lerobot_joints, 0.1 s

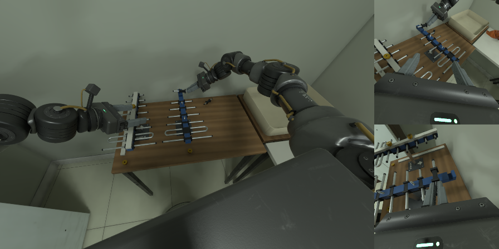R joints 77 36 -86 48 -49 42 -140, 706 -256 186, 24 79 -56, 96 -29 0, 6. L joints 69 38 -60 130 -56 -21 -79, 489 36 320, 36 -77 -53, -90 -43 0, 80. Torso joints 795. Base. Head -21 53. Camera 121 -26 683, 57 -21 -80, -35 -94 0
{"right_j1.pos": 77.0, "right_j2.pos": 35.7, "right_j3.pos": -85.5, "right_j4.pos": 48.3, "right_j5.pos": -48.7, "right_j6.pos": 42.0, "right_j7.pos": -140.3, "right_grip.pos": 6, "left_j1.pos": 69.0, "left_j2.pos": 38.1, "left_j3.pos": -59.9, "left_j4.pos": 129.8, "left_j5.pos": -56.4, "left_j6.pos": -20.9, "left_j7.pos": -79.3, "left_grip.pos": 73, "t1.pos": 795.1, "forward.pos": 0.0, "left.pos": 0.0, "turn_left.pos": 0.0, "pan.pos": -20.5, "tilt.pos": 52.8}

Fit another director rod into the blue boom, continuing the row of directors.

{"right_j1.pos": 78.0, "right_j2.pos": 31.3, "right_j3.pos": -91.4, "right_j4.pos": 41.0, "right_j5.pos": -47.8, "right_j6.pos": 48.8, "right_j7.pos": -143.7, "right_grip.pos": 0, "left_j1.pos": 69.1, "left_j2.pos": 38.0, "left_j3.pos": -60.0, "left_j4.pos": 129.9, "left_j5.pos": -56.4, "left_j6.pos": -20.9, "left_j7.pos": -79.1, "left_grip.pos": 73, "t1.pos": 795.2, "forward.pos": 0.0, "left.pos": 0.0, "turn_left.pos": 0.0, "pan.pos": -20.5, "tilt.pos": 52.8}
